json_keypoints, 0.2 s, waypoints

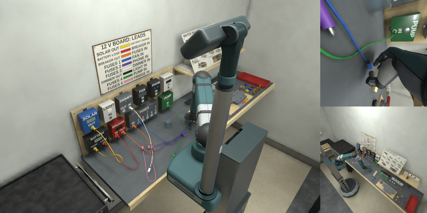R 455 -461 856, -11 -62 -78, 99 -11 -5, 10, tips 17 29 107, 18 65 108, 6 44 74. Base. Camera -320 700 1951, 57 -59 -57, -72 -69 0
{"arm": {"points": [468.3, -386.3, 948.9, 440.4, -458.9, 856.3, 470.5, -462.2, 854.7], "thumb": [17.2, 29.0, 106.5], "index": [17.6, 65.1, 107.7], "middle": [6.3, 43.6, 74.0]}, "base": [0.0, 0.0, 0.000]}

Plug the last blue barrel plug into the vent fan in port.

{"arm": {"points": [465.1, -376.2, 930.5, 436.9, -448.4, 837.6, 467.4, -451.6, 835.9], "thumb": [16.7, 28.6, 106.5], "index": [17.3, 65.3, 107.6], "middle": [6.3, 43.7, 74.4]}, "base": [-0.5, 0.0, 0.000]}
